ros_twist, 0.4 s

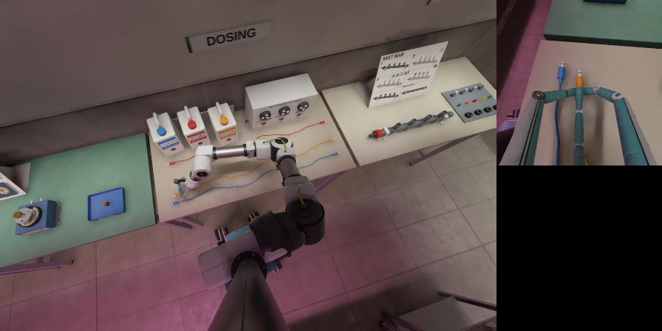R 406 201 9, 2 57 -82, 85 -44 -28, 8, tips 0 -8 200, 8 6 200, 11 -7 186. Base. Camera 34 -27 1079, 33 -14 -93, -39 -92 0

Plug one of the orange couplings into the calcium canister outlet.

twist: {linear: {x: -0.001, y: 0.000, z: 0.055}, angular: {x: 0.01, y: 0.00, z: -0.11}}
gripper: {position: 0.005}
thumb: {thumb_x: 0.000, thumb_y: 0.000, thumb_z: 0.000}
index: {index_x: 0.000, index_y: 0.000, index_z: 0.000}
middle: {middle_x: 0.000, middle_y: 0.000, middle_z: 0.000}
cmd_vel: {linear: {x: 0.000, y: 0.000}, angular: {z: 0.000}}
